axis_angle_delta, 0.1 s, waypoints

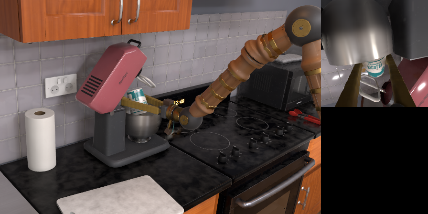R 1002 186 229, 99 11 -5, -11 99 3, 87. Camera -184 1186 806, 66 -66 -36, -68 -73 8

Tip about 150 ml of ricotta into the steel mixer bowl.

position: 2.1 1.7 3.2; rotation: -0.33 0.40 -0.85 0.5; gripper: 7.6
